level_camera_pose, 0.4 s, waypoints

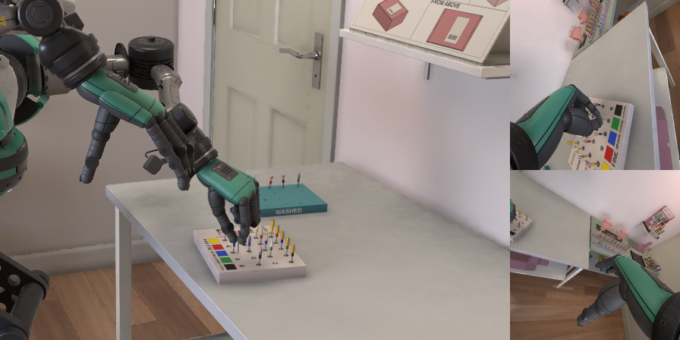R -134 320 995, 0 100 0, 100 0 7, 96, tips 15 -12 123, 21 106 124, 4 106 125, -13 107 122, -28 104 102. L -7 548 1377, 16 98 13, -87 8 48, 0, tips 15 -38 124, 16 -56 126, 7 -44 72, -10 -40 65, -21 -39 58. Camera 614, 1 30 96, 100 -4 0
R467580499500600500600500507096t500500500i500500500m500500500r500500500l500500500 L498637594516598513413508548000t500500500i500500500m500500500r500500500l500500500

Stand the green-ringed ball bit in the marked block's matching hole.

R466580499 L498638594517598513413508548000t499498499i500501499
